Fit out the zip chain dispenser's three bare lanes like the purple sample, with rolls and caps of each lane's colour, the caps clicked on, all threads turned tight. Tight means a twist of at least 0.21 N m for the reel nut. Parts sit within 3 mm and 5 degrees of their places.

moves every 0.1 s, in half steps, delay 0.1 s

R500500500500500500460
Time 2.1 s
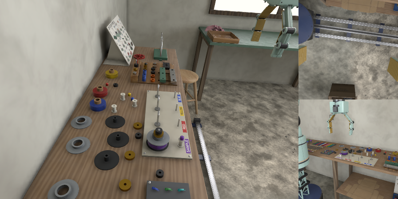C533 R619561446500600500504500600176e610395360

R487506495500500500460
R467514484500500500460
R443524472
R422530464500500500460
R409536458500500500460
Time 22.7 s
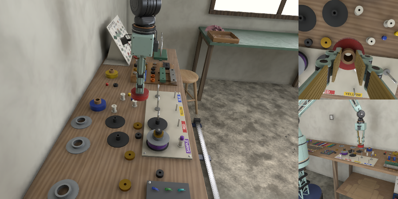C533 R502610442498600502504498600032e540427384

R576508439
R566520446
R547538463
R526552480
R508562494
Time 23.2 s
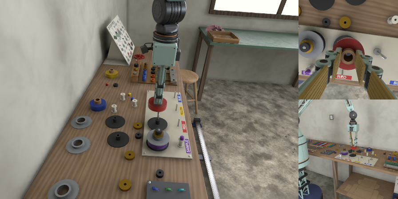C533 R519616429499600501504499600032e545426385

R502562499
R500548500
R499532498
R499512498
R500504500
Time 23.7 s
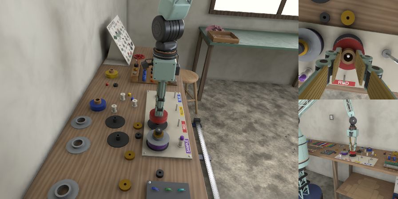C533 R520628428500600500504500600032e541434391

hold
hold
hold
R500502500
R500504500
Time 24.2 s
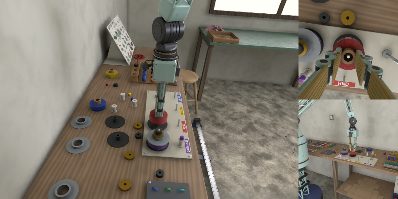C533 R520628428500600500504500600032e541434391

R500506500
R500508500
R500512500
R500512500
R500512500
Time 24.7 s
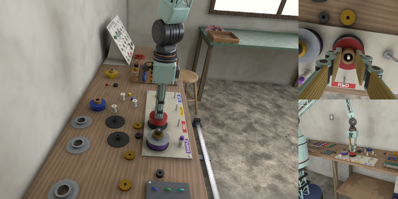C533 R520631428500600500504500600032e540436392

R500510500
R500510500
R500510500
R500512500
R500512500
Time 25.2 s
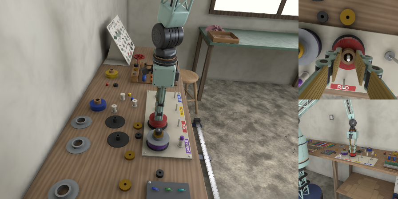C533 R520634428500600500504500600032e539438394

hold
hold
hold
R500500500500500500515
hold
hold
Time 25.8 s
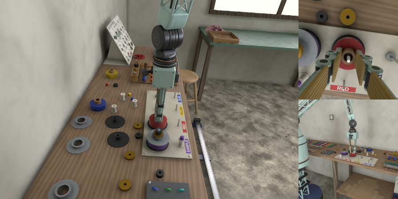C533 R520635428500600500504500600032e539439394

hold
hold
hold
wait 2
R499476498
R496450495500500500514
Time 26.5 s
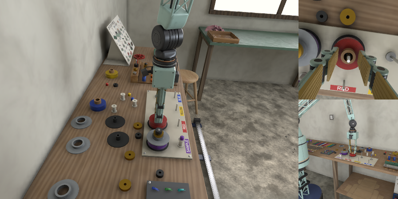C533 R520634428500600500504500600047e540437393

R483428481
R468424466
R451434445
R438452431
R428472422
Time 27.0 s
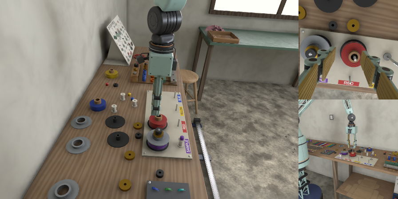C533 R512617419500600501504499600061e537423377

R426482418
R428492418
R426500418
R424506417
R424508417
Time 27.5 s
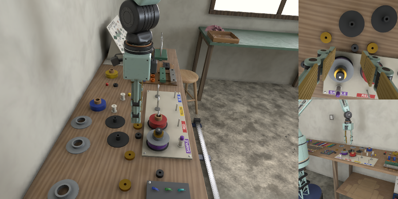C533 R492614398501600502504498600061e523421362

R425514416
R428518418
R426522418
R426524418
R426526418
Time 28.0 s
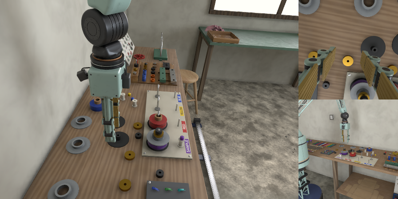C533 R473617377501600502504498600061e507424348

R425530421
R428536422
R430540421
R430544423
R435548428
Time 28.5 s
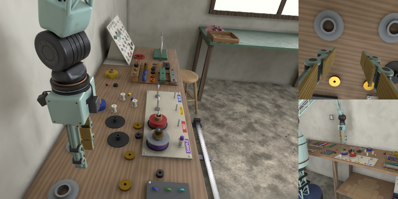C533 R454626356501600501504499600061e491433334

R445552441
R460550456
R476542473
R488530488
R498516494
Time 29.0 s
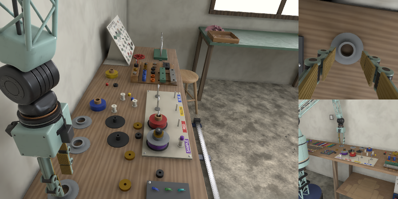C533 R443638344501600501504499600061e480443329

hold
R500500500
hold
R500504500
R500516500
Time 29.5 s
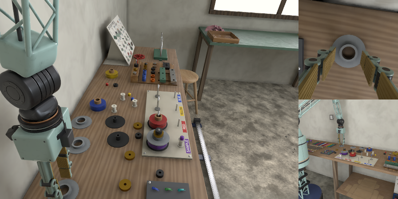C533 R443639343500600500504500600061e480443329

R500530500
R500532500
R500522500
R500510500
hold
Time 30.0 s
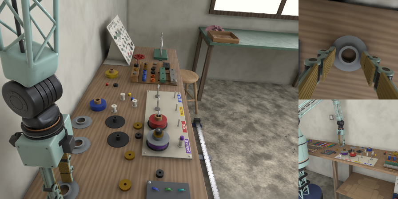C533 R443645343500600500504500600062e476448331

hold
R500500500500500500476
R500500500
hold
hold
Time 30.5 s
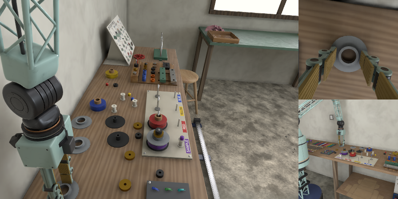C533 R443645343500600500504500600045e476448331

hold
hold
hold
R500500500500500500490
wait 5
R508480508
R519458518
R536442539
R551444559
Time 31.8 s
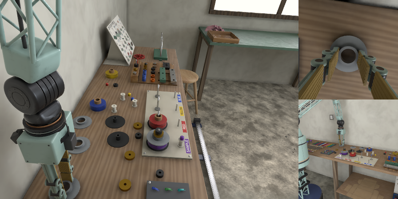C533 R445639346499600501504500600045e482441333

R562448569
R565452572499500498500
R568458573
R569462575
R570466577
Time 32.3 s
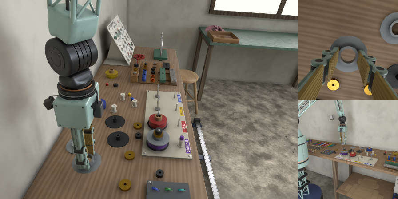C533 R462626365498600499504501600045e500430346

R570468579
R570470579
R570474579
R570478579
R573480580
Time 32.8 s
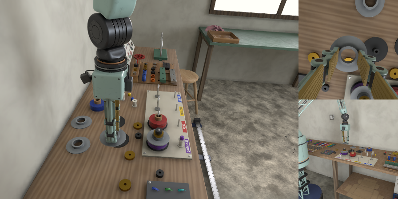C533 R481618385499600499504501600045e517424359

R573482580
R574486582
R574490582
R574492582
R572500582
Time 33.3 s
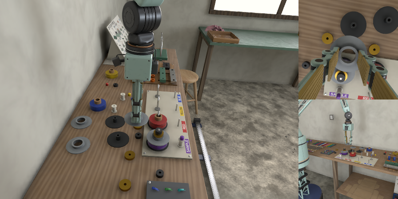C533 R500614406499600499504501600045e533422372

R571508581
R570524577
R563538571
R545552550
R525558528
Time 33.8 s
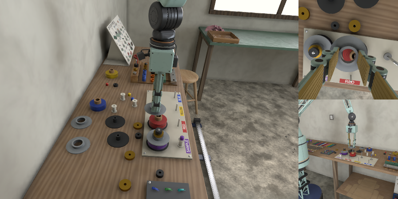C533 R518619426499600498504502600045e543428387

R509548511
R502534504
R498516501
hold
hold
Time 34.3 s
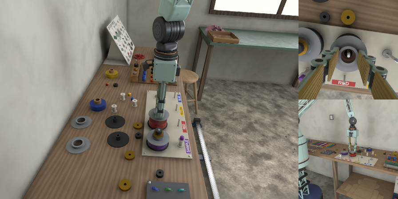C533 R520628428500600500504500600045e541434391

R499500498
hold
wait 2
R500502500
R500506500
R500510500
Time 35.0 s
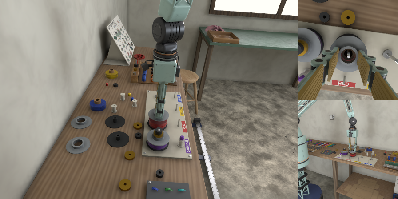C533 R520629428500600500504500600045e541434391

R500510500
R500510500
R500510500
R500512500
R500512500
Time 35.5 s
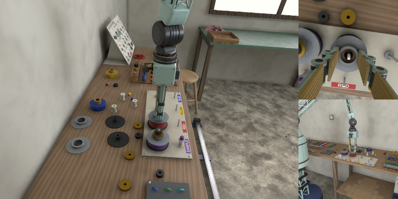C533 R520632428500600500504500600045e540437393

R500512500
R500512500
R500508500
hold
hold
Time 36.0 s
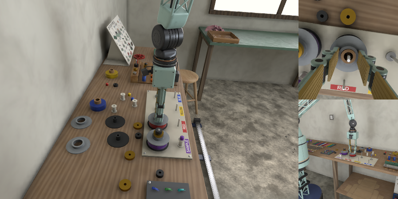C533 R520634428500600500504500600045e539438394

hold
R500500500500500500514
hold
hold
hold
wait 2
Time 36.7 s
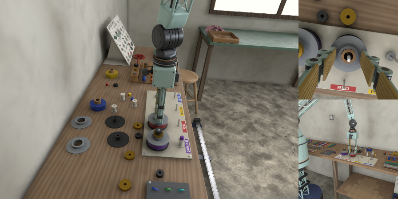C533 R520634428500600500504500600059e539438394

R499476498
R497450493500500500495
R490428472
R479426450
R470440424
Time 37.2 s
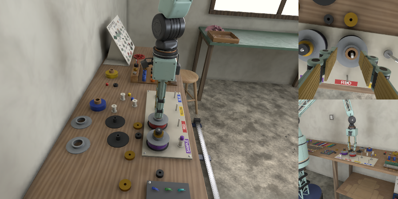C533 R518621423500600501504499600054e541427384

R465462408
R462486399
R460500395
R460512395
R460518395
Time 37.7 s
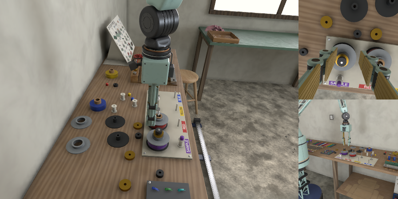C533 R508617397500600502504498600054e531420368

R463524396
R463530398
R462538401
R462542401
R464546405
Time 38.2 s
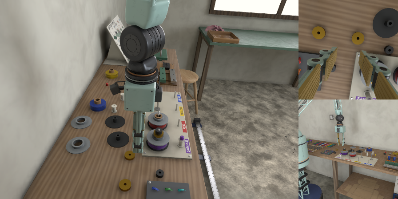C533 R497625370500600501504499600054e513424356

R466548410
R471550426
R478546442
R485538465
R489526483
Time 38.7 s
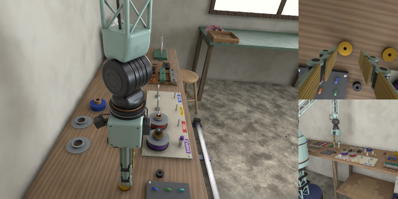C533 R491637352500600501504499600054e496435348

R496514495
hold
R500502500
hold
R500504500
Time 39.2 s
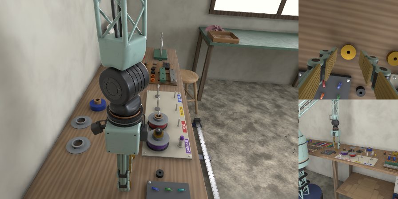C533 R490639351500600500504500600054e495436348

R500518500
R500534500
R500536500
R500524500
hold
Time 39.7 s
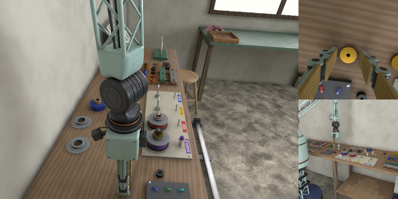C533 R490645351500600500504500600054e491443351

R500504500
hold
R500500500500500500476
hold
hold
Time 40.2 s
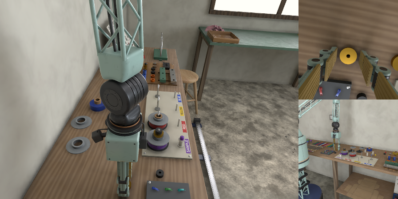C533 R490646351500600500504500600048e490443351

hold
hold
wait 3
R503480507
R509460520
R519444544
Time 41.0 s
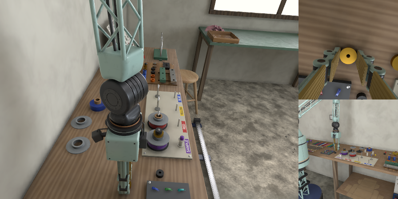C533 R491643352500600500504500600039e494439351

R524442566
R530446581
R532454586
R531460593
R533464594
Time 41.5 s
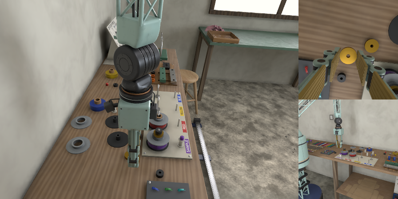C533 R498630371500600500504500600039e513428361

R535468594
R538472595
R539476597
R536480595
R537482597
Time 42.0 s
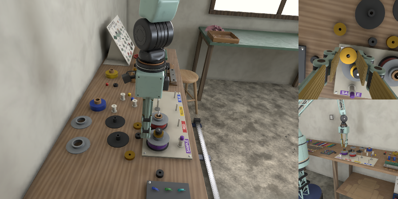C533 R507622396499600498504502600039e531424373

R537486597
R536490595
R535496592
R529504579
R523514564
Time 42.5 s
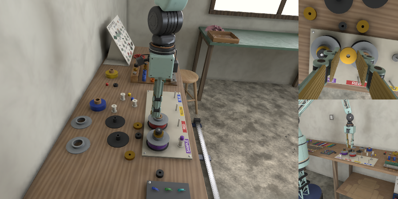C533 R517619421499600498504502600039e542426384

R515520539
R508518518
R500510506
hold
hold
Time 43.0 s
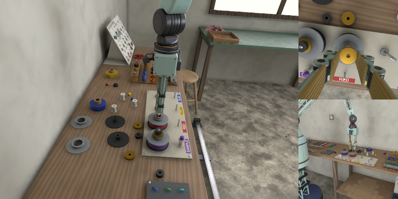C533 R520622429500600500504500600039e543430388

hold
R500502500
R500504500
R500506500
R499508498
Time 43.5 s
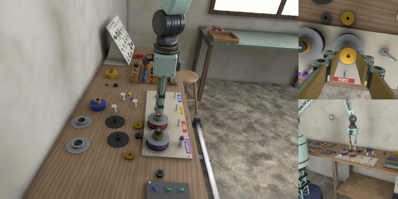C533 R520623428500600500504500600039e543430388

R500510500
R500510500
R500510500
R500510500
R500512500
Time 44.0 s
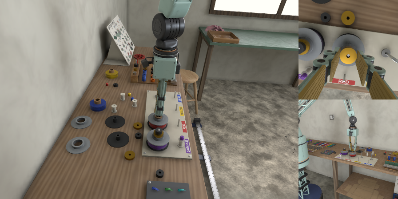C533 R520626428500600500504500600039e542432390

R500512500
R498512501
R500510500
R500510500
R500510500
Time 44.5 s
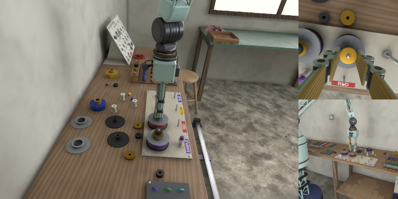C533 R520629428500600500504500600039e541435391

R500510500
hold
hold
R500500500500500500513
hold
hold
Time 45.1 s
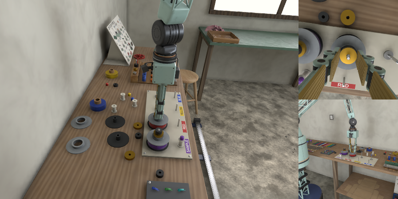C533 R520631428500600500504500600039e540436392

hold
hold
hold
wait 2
R499478498500496500500
R501456491500488500490
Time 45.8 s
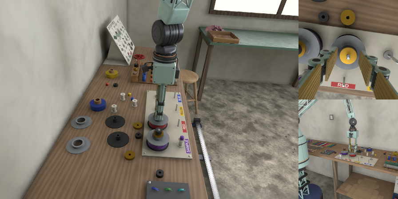C533 R520630428500600500503500600052e541435391

R500442470500476500500
R500448448500464500500
R500464422500454500500
R501482404499448498500
R499502396497446499500
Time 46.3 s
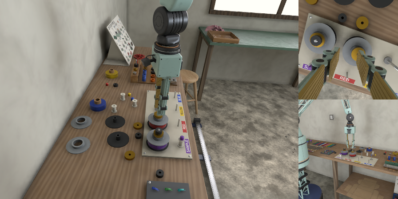C533 R520618415499600501473499596042e541422378

R499512396497444499500
R502520397497442499500
R500526398497442499500
R501534400497442499500
R501540404497444499500
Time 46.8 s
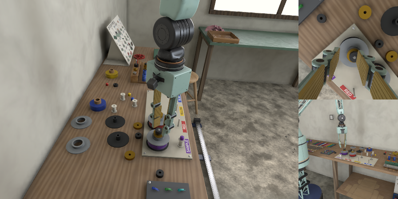C533 R519622388499600502428498570042e531422371

R500546409497446497500
R502550412497450497500
R503552425499452498500
R501546445498458501500
R501534467496474502500
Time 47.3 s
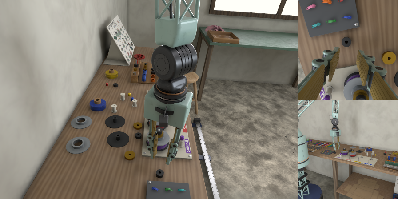C533 R520635366500600502404500529042e514433369

R498524486496488500500
R500514496
hold
hold
hold
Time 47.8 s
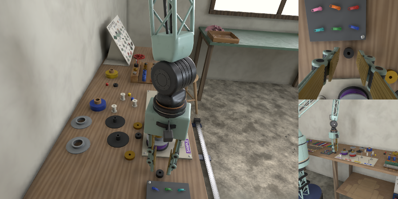C533 R520639363500600500402500521042e511437371

R498518501
R498534501
R498538501
R500524500
R502510499
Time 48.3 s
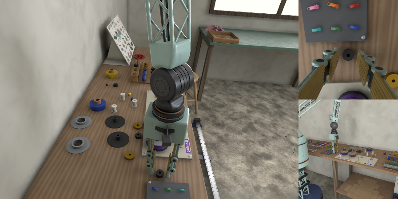C533 R519645363500600499402501521042e508444375

hold
R502500499
R500500500501500502476
hold
hold
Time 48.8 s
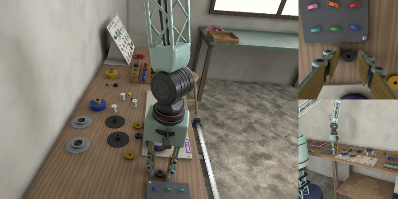C533 R520646363500600500402500521042e508445375

hold
hold
hold
hold
hold
R499476503
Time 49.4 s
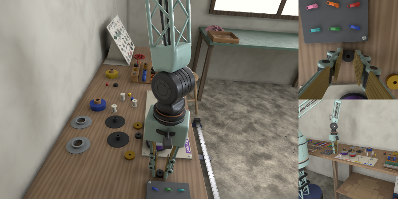C533 R520646363499600500402500521026e508444375

R500450511
R501426534499494498500
R500422561499486498500
R501430584499480498500
R500444598500476500500
